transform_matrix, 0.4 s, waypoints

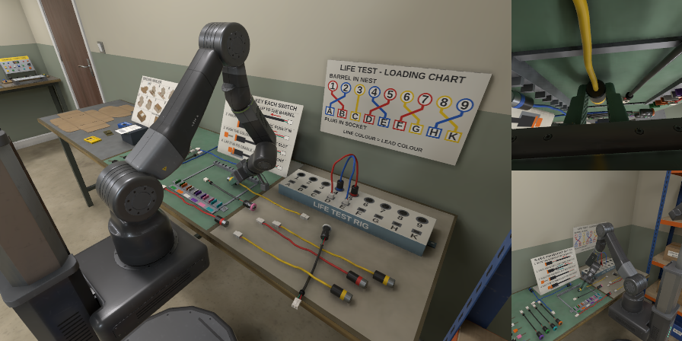R 494 89 22, 0 71 -71, -100 1 0, 22. Base. Camera -145 -575 605, 65 56 -51, 64 -76 -2
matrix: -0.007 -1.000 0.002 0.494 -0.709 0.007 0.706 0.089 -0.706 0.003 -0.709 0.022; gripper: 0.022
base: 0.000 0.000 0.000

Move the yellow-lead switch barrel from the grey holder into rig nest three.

matrix: -0.035 -0.999 0.025 0.498 -0.815 0.043 0.578 0.038 -0.579 0.000 -0.816 0.155; gripper: 0.000
